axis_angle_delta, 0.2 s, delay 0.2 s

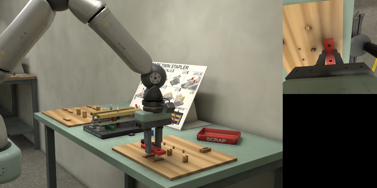R 480 -272 44, 0 0 -100, -100 0 0, 27. Base. Camera -118 -1070 373, 56 81 -16, 82 -57 0

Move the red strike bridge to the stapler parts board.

position: 0.0 0.0 -1.8; rotation: -0.78 -0.60 0.16 0.1; gripper: 0.1
